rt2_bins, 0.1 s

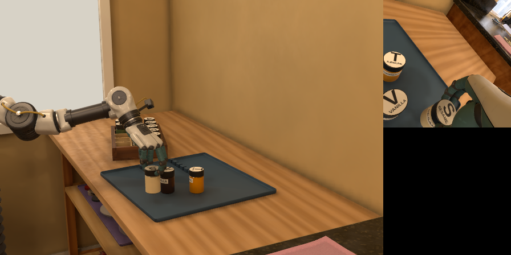R 440 -766 109, 0 0 -100, 26 -97 0, 38, tips 15 21 124, 24 74 125, 6 74 125, -10 40 60, -21 40 55. Base. Camera -320 -2044 637, 56 79 -26, 81 -58 -1

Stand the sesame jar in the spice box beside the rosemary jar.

0 134 146 137 128 128 128 192 128 125 129 128 130 128 128 130 128 128 129 127 128 128 128 128 128 128
